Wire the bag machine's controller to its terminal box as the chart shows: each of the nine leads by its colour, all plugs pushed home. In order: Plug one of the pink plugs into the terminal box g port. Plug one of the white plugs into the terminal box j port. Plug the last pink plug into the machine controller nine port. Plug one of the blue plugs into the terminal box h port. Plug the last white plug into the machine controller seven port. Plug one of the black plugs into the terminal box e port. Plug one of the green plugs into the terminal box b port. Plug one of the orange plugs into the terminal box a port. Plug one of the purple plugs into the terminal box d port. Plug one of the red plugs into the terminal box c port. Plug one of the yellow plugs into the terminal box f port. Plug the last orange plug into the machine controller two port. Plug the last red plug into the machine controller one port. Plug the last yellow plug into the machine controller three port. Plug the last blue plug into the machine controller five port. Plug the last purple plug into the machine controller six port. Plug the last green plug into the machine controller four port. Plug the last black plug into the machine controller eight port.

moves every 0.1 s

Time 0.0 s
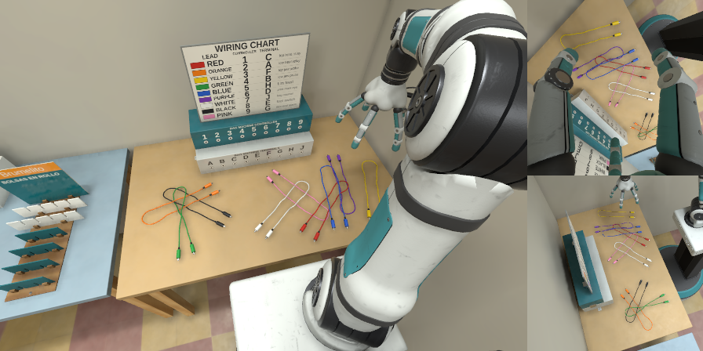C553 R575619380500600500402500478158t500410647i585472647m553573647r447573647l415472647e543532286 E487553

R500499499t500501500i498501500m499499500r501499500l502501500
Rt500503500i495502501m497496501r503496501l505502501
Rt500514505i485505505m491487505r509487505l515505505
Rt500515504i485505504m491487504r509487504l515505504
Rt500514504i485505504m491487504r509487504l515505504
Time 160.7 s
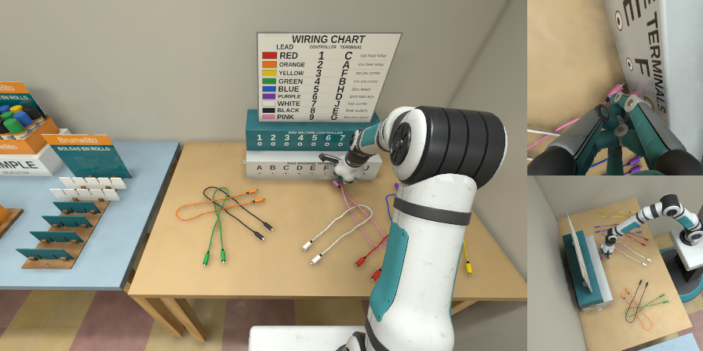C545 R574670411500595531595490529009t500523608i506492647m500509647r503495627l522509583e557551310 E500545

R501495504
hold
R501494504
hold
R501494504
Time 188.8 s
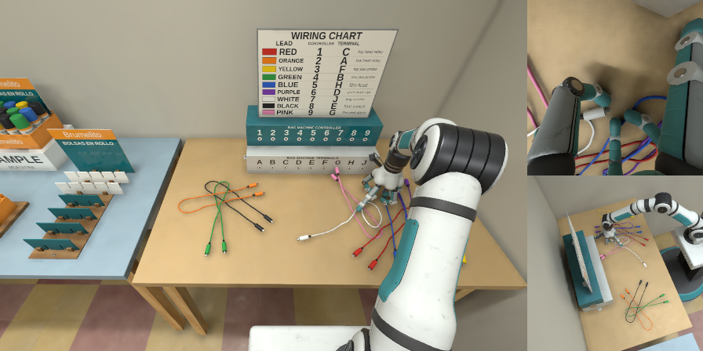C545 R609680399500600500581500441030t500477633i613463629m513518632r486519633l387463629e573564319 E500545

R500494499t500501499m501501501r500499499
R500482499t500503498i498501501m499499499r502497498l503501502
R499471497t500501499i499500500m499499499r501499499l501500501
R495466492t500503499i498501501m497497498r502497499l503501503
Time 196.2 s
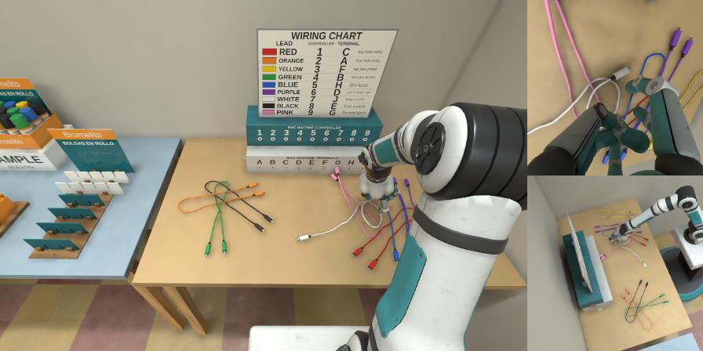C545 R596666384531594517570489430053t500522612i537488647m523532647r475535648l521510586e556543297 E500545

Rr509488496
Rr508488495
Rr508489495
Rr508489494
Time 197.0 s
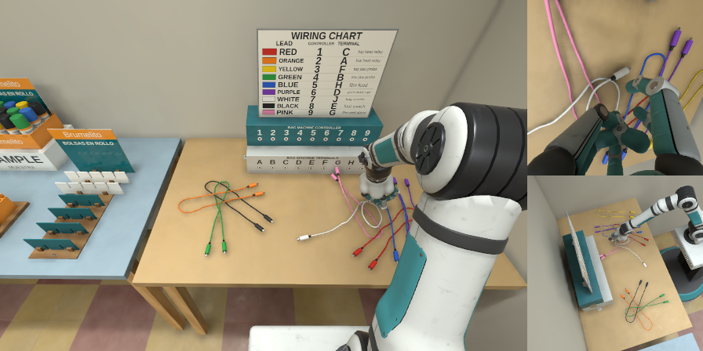C545 R596666384531594517570489430032t500522611i537488647m523532647r494509635l521510586e556543297 E500545

Rr506491491
Ri494502501m496495502r506492491
Rr506492490
Ri494502501m496495502r506492490
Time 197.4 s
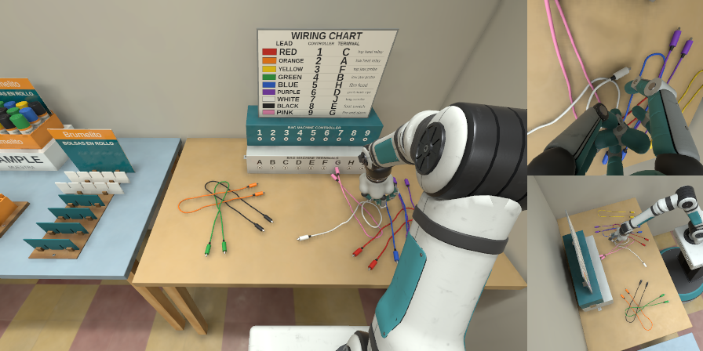C545 R596666384531594517570489430024t500522612i534489647m521529648r499501627l521510585e556543297 E500545

Ri494502501m495493500r506492490
Ri493502500m494492499r505492490
Ri492503500m494491498
Ri491503498m495493498
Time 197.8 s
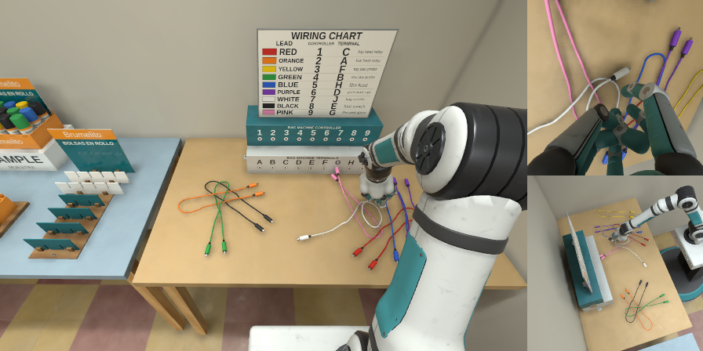C545 R596666384531594517570489430017t500522610i526491648m515521648r499501627l521510585e556543297 E500545

Ri493502499r506492490
hold
hold
R502506506501497498500
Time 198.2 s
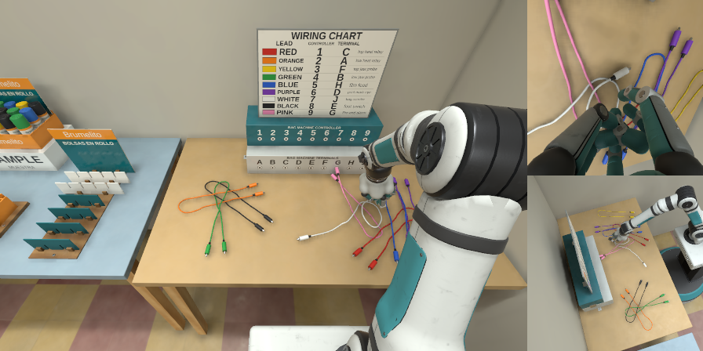C545 R596666384531594517570489430013t500522611i520493647m512517647r500500627l521510585e556543297 E500545

R503514514502495497500r506492490
R504519518503494496500
R504519517503494496500
R502517510502496498500
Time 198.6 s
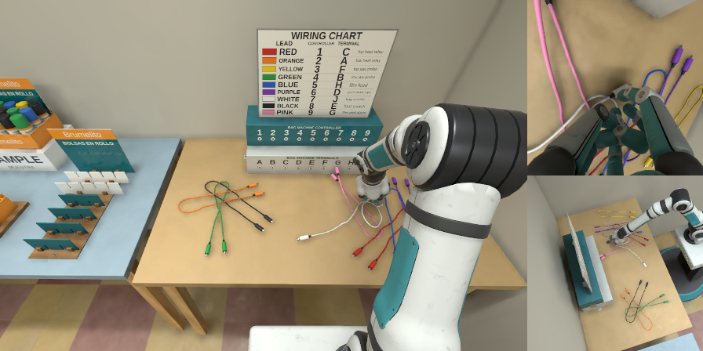C545 R598673391535591522575487436013t500522610i520493647m512517647r500500628l521510585e557547304 E500545

R501513503501498499500
R501507500
hold
hold
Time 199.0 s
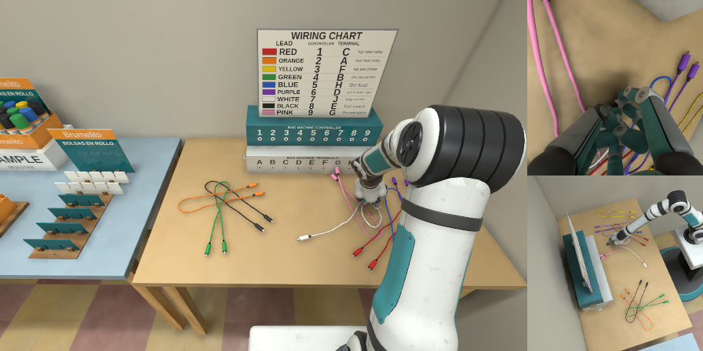C545 R598677392535591523577487437013t500522611i520493647m512517647r500500627l521510585e558549307 E500545

hold
R502499502500493500500
R504499506500486500500
R505499508500483500500
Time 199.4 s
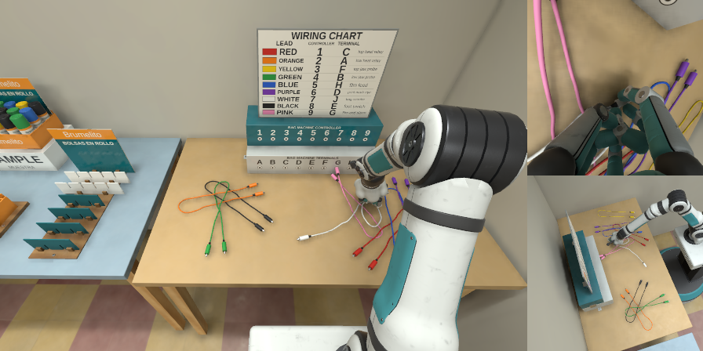C545 R599677394533591527583487445013t500522610i520493647m512517647r501500627l521510585e559549307 E500545

R505499509500482500500
R505499509501481500500m500499500
R505499509501481501500
R506499509500481500500
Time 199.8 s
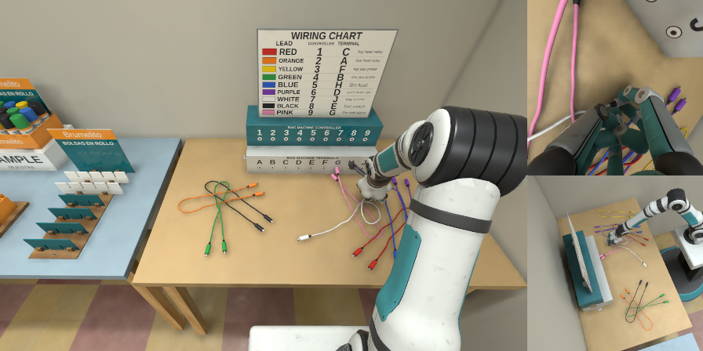C545 R600677398523591535595487470013t500522610i520493647m512517647r501500627l521510585e562550307 E500545

R506499509500482500500i499501499
R505499509500482500500i499502499m501498499
R505499509500481500500i499503498
R505499508500482500500
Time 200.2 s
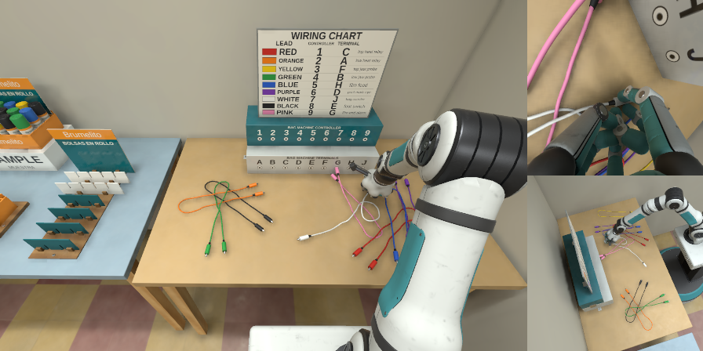C545 R602677403513591540599487497013t500522611i519494646m512516646r501499627l521510585e566552308 E500545

R505499508500484500500r505492490
R503499506501489500500i500501500
Rm502500501
Ri500500502
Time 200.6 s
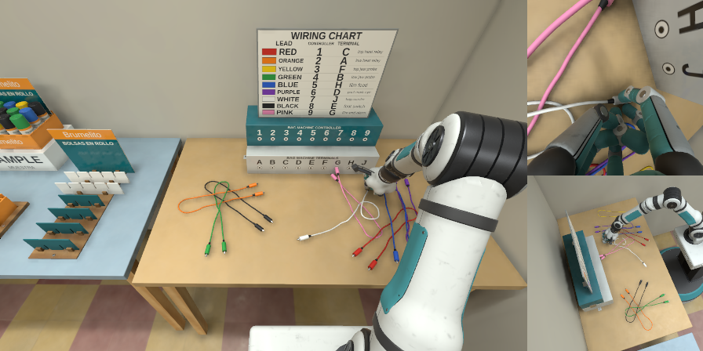C545 R603677406506590542598487513013t500523610i520495646m512516646r501499627l521510585e568553309 E500545

Ri499499502m502501502
R500499499
R500489498i499500499m499500500
R501476497499501500500i499500498
